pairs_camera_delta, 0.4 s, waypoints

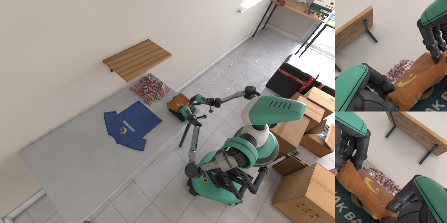R 204 -70 1490, -61 28 74, -70 -63 -34, 2, tips 15 35 125, 18 53 126, 2 52 127, -13 47 122, -27 49 109. L 119 -7 1427, -36 6 93, 32 95 6, 0, tips 17 -44 123, 21 -60 127, 3 -57 126, -12 -50 122, -27 -53 110. Base. Camera 1225, 11 -58 -80

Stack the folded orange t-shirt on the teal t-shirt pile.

R: position x=+18 y=+18 z=-5 rotation rx=+0.0 ry=+0.2 rz=-0.1 grip=-2 thumb thumb_x=+4 thumb_y=+31 thumb_z=-13 index index_x=+1 index_y=-21 index_z=-8 middle middle_x=+3 middle_y=-11 middle_z=-6 ring ring_x=+1 ring_y=+0 ring_z=+0 little little_x=+0 little_y=+0 little_z=+0 | L: position x=+18 y=+18 z=-6 rotation rx=-0.1 ry=+0.0 rz=-0.1 thumb thumb_x=+2 thumb_y=-23 thumb_z=-11 index index_x=-2 index_y=+19 index_z=-7 middle middle_x=+1 middle_y=+10 middle_z=-4 ring ring_x=+0 ring_y=+0 ring_z=+0 little little_x=+0 little_y=+1 little_z=+0 | base forward=+0 left=+0 turn_left=+0.0
